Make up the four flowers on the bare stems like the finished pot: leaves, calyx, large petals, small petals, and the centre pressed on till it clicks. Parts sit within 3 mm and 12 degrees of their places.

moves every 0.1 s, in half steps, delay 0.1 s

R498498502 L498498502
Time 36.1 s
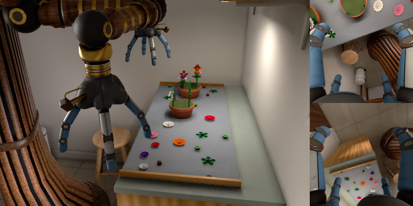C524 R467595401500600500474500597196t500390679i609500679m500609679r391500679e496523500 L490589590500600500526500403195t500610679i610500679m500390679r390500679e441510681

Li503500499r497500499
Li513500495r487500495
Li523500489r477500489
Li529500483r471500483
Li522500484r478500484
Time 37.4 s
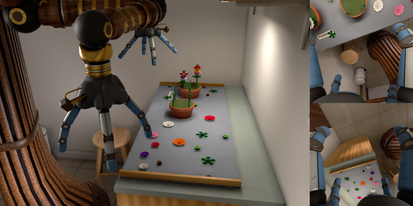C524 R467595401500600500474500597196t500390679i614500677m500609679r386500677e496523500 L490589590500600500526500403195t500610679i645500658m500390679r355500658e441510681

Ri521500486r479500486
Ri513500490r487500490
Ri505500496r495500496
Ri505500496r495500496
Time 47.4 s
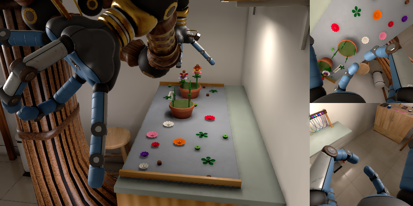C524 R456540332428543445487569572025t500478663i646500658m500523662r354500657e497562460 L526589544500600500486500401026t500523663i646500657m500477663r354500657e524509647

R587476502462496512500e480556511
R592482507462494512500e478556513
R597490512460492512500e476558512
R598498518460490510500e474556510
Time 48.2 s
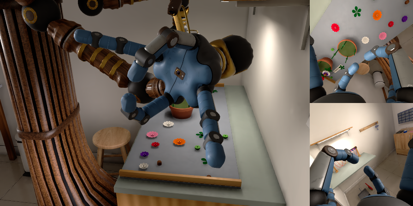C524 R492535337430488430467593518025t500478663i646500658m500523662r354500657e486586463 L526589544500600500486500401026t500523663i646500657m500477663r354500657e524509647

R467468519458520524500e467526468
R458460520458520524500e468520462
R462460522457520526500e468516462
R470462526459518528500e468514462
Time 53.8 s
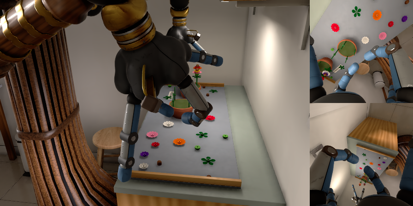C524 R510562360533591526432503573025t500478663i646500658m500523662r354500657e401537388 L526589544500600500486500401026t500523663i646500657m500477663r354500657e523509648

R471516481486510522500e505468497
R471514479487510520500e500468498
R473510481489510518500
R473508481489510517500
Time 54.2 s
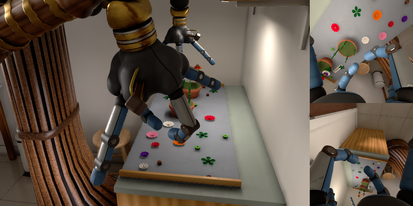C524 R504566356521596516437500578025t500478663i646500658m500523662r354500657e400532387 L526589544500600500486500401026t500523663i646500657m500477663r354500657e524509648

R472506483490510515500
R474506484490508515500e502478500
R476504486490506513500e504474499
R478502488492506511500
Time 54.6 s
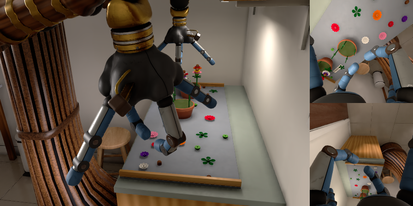C524 R498568351510599508443499582025t500478663i646500658m500523662r354500657e399528387 L526589544500600500486500401026t500523663i646500657m500477663r354500657e524509648

R480502489492506509500
R482500489492506509500
R483500493495506507500
R486498496495504505500
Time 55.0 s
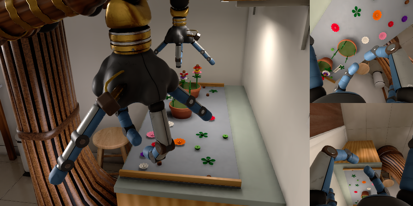C524 R494569348503600503447500585025t500478663i646500658m500523662r354500657e398524387 L526589544500600500486500401026t500523663i646500657m500477663r354500657e523509648

R488498496495502505500
R490498498497502504500
R494498501
hold
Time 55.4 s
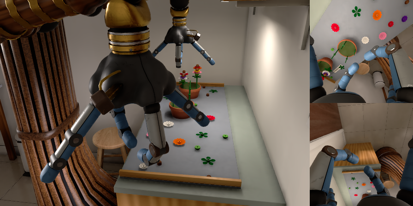C524 R492569346500600500448500586025t500478663i646500658m500523662r354500657e398523387 L526589544500600500486500401026t500523663i646500657m500477663r354500657e523509648

hold
R501504516500498500500e502480500 L495508515500502500500m500501500
R509512532500496500500t500504498i498500502m500495497r503500502e502474500 L491520529500506500500t500496498i498500502m500506497r502500502
R515524557498492500500t500502500i500500499m500498500r501500500e500496500 L482534552500514500500t500498500i499500500m500502500r500500499
R522536578500490500500t500504498i499500501m500494497r502500502e506522499 L471548570500520498500t500496498i498500502m500506497r502500502
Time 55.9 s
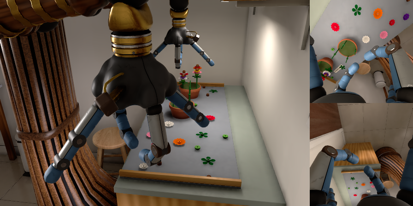C524 R493571349500600500447500585024t500479662i646500658m500522662r355500658e397520387 L525591546500600501484500401024t500522663i646500658m500479662r354500658e523510650

R528544592500488500500t500499501i501500499m500501502r498500499 L465556581500522498500t500500501i501500499m500498501r499500499
R530546592500488500500i504500496 L462556585500522500500m500498501
R530548592500488500500i503500497 L462556585500520500500
R528548594502488498500i503500497 L464556585502518500500i503500497r497500498
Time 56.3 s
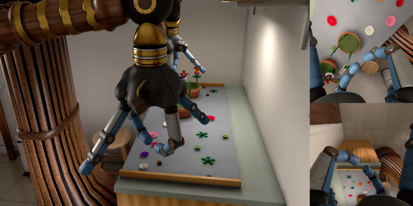C524 R500582370499600499439500579021t500480662i644500659m500520663r354500658e398526387 L518605565501600500466501406021t500520663i644500660m500480662r356500660e516517670

R528548594502488498500 L468558586502516500500
R528546592502488500500 L472558589502516500500r498500498
R530546594502486500500 L476558589502518500500
R529544596500484500500e542534505 L480558590502518500500
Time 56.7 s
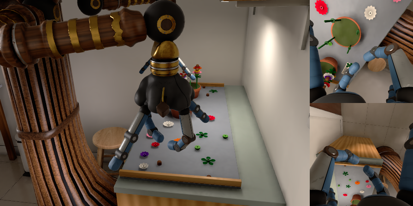C524 R506592388500600500433500574022t500479663i644500660m500521663r354500658e402531387 L512616582501600501455502411021t500520663i644500660m500479662r354500657e508520682

R527544596500484500500e545538507 L483558591500518500500
R528546594500484500500 L488560589502518498500
R528546594500484498500 L492562588502518498500
R528546594502484498500 L496562586502518500500
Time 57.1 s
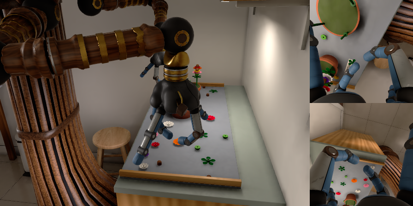C524 R513602409499600499424500565022t500479663i644500660m500521663r354500658e411538388 L509630602502600502442503418021t500520663i644500660m500479662r354500657e496523698

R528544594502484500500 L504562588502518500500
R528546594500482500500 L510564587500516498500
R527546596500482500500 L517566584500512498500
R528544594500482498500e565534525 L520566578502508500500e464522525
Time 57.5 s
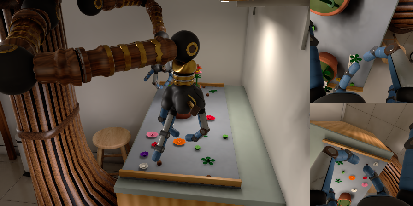C524 R520613429499600500416500555022t500479663i644500660m500521663r354500658e423544391 L510645621502600502432503427021t500520663i644500660m500479662r354500657e484525708

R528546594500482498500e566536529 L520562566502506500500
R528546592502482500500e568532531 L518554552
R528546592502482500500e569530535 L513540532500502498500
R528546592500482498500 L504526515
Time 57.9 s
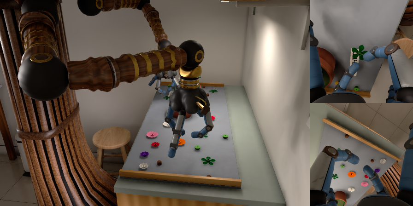C524 R528625453499600500409499541022t500479663i644500660m500521663r354500658e441552399 L515660637502600503428504431021t500520663i644500660m500479662r354500657e477531713

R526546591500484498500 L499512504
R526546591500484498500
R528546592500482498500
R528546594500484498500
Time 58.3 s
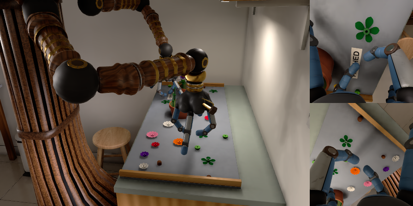C524 R534635471499600499405499530022t500479663i644500660m500521663r354500658e453556406 L516663638503600503428504431021t500520663i644500660m500479662r354500657e477532713

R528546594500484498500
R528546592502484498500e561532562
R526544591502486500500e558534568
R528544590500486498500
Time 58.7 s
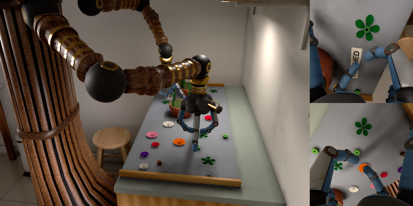C524 R541647494499600500401499517022t500479663i644500660m500521663r354500658e471564423 L516663638503600503428504431021t500520663i644500660m500479662r354500657e477532713

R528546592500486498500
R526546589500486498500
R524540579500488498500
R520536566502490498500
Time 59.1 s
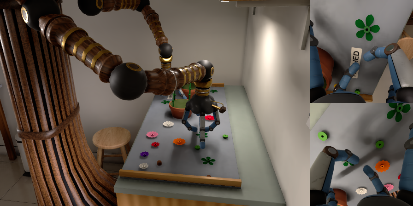C524 R548657514498600499400499506022t500479663i644500660m500521663r354500658e483568439 L516663638503600503428504431021t500520663i644500660m500479662r354500657e477532713

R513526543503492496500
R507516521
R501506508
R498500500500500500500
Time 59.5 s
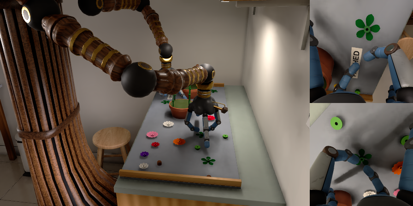C524 R551663523499600500400499501022t500479663i644500660m500521663r354500658e486570445 L516663638503600503428504431021t500520663i644500660m500479662r354500657e477532713

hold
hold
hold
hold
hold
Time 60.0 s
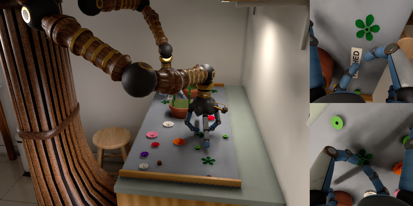C524 R551663523499600499400499501022t500479663i644500660m500521663r354500658e486570445 L516663638503600503428504431021t500520663i644500660m500479662r354500657e477532713

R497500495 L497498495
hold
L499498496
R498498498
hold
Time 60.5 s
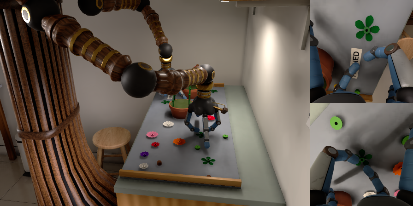C524 R551663523499600499400499501022t500479663i644500660m500521663r354500658e486570445 L516663637503600503428504431021t500520663i644500660m500479662r354500657e477532712

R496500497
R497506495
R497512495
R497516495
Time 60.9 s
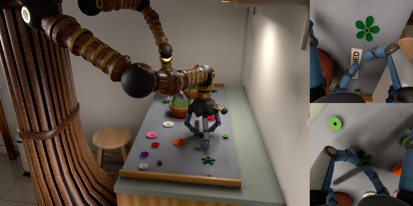C524 R551664522499600499400499501022t500479663i644500660m500521663r354500658e485570445 L516663637503600503428504431021t500520663i644500660m500479662r354500657e477532712

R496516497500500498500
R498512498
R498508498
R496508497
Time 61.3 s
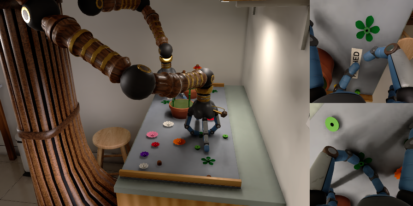C524 R551667522500600500400500501020t500480662i644500660m500519662r354500658e485572445 L516663637503600503428504431021t500520663i644500660m500479662r354500657e477532712

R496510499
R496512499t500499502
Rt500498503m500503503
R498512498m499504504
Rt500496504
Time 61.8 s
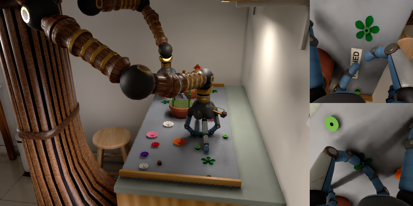C524 R551667522500600500400500501017t500482660i644500660m500518660r354500658e485572445 L516663637503600503428504431021t500520663i644500660m500479662r354500657e477532712

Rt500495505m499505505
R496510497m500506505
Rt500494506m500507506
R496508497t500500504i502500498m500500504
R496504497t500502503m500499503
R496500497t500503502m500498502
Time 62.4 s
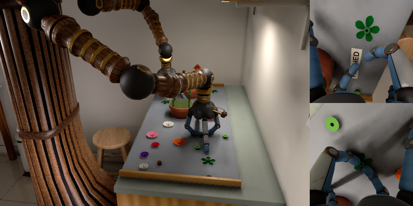C524 R551667522500600500400500501015t500483662i643500660m500517661r354500658e485572445 L516663637503600503428504431021t500520663i644500660m500479662r354500657e477532712

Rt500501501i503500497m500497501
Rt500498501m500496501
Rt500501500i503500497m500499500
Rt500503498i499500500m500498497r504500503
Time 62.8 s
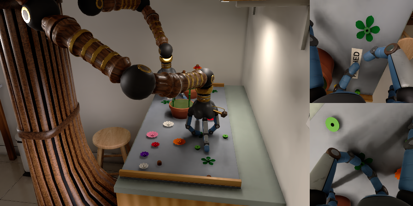C524 R551667522500600500400500501009t500485662i642500661m500514662r354500658e485572445 L516663637503600503428504431021t500520663i644500660m500479662r354500657e477532712

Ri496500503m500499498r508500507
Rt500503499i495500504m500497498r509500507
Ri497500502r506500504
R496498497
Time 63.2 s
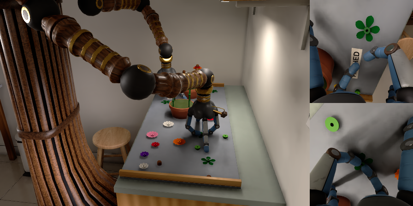C524 R551667522500600499400500501009t500486662i635500667m500514661r363500665e485572445 L516663637503600503428504431021t500520663i644500660m500479662r354500657e477532712

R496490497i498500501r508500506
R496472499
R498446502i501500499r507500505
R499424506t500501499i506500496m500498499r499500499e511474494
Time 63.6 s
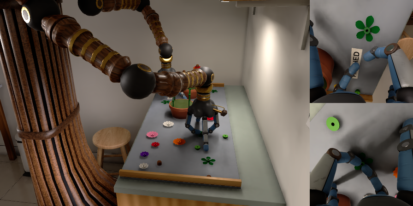C524 R551664522500600499400500501009t500486662i628500671m500514662r368500669e485571444 L516663637503600503428504431021t500520663i644500660m500479662r354500657e477532712

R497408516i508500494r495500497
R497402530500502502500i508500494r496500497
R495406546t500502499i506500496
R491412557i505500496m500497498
